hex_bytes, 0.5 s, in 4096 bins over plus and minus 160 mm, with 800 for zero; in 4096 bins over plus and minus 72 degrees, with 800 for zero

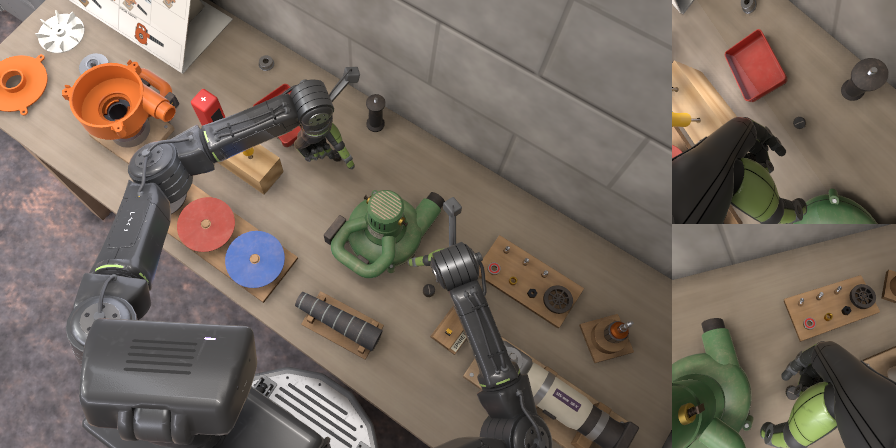R 121 1256 394, -55 80 23, 83 53 13, 38, tips 15 9 124, 15 80 126, 6 44 75, -10 41 66, -21 39 60. L -55 1247 620, 45 81 -37, 57 -58 -58, 38, tips 15 -9 124, 15 -81 125, 6 -43 75, -10 -40 66, -22 -39 60. Base. Camera 1363, -5 93 36, 100 5 0

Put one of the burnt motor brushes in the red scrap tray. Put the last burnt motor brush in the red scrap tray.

996715741B249BEA29DCE7FD8A780080176B80280080080080080080080080080067DAE17A446D84D7A7DBF80B75E7FD8018847FE800800800800800800800800800800800800
